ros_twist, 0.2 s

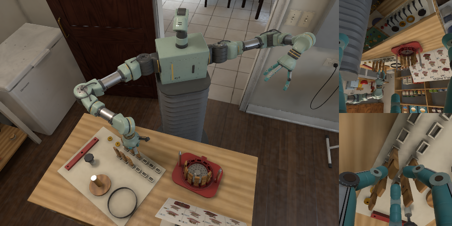R 408 -355 154, 0 1 -100, 69 -73 -1, 27, tips 0 -22 147, 19 11 147, -19 11 146. L 258 467 362, 22 -54 -82, 65 71 -29, 142, tips 0 82 147, 71 -41 147, -71 -41 147. Base. Camera 1009 -220 1279, -58 7 -81, 18 98 -4

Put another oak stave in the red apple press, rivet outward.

right_twist: {linear: {x: -0.004, y: 0.000, z: -0.058}, angular: {x: 0.00, y: 0.00, z: 0.00}}
right_gripper: {position: 0.027}
right_thumb: {thumb_x: 0.000, thumb_y: 0.000, thumb_z: 0.000}
right_index: {index_x: 0.000, index_y: 0.000, index_z: 0.000}
right_middle: {middle_x: 0.000, middle_y: 0.000, middle_z: 0.000}
left_twist: {linear: {x: 0.000, y: 0.000, z: 0.000}, angular: {x: 0.00, y: 0.00, z: 0.00}}
left_gripper: {position: 0.142}
left_thumb: {thumb_x: 0.000, thumb_y: 0.000, thumb_z: 0.000}
left_index: {index_x: 0.000, index_y: 0.000, index_z: 0.000}
left_middle: {middle_x: 0.000, middle_y: 0.000, middle_z: 0.000}
cmd_vel: {linear: {x: 0.000, y: 0.000}, angular: {z: 0.00}}
